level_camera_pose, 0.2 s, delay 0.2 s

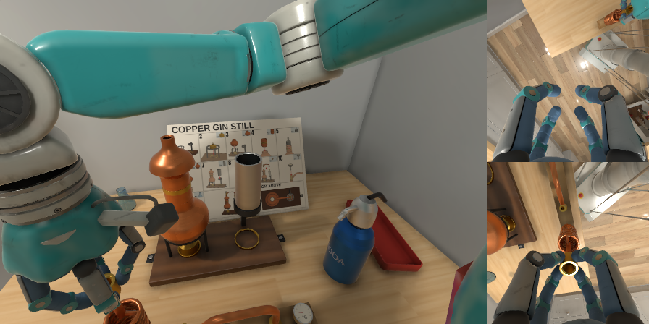R -155 235 128, 1 100 0, -73 1 -68, 18, tips 0 -15 123, 16 0 123, 0 17 123, -15 0 123. L -383 -29 15, -1 100 0, 86 1 51, 32, tips 0 23 123, 22 0 123, 0 -23 123, -23 0 123. Base. Head -40 30. Camera 471, 0 50 86, 100 0 0
R461559282501600500427501432018t500500500i500500500m500500500r500500500 L404493254499600500586501551032t500500500i500500500m500500500r500500500 B500500500 E500500

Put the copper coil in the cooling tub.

R467540290501600500427501432003t500515491i479500488m500478487r523500486
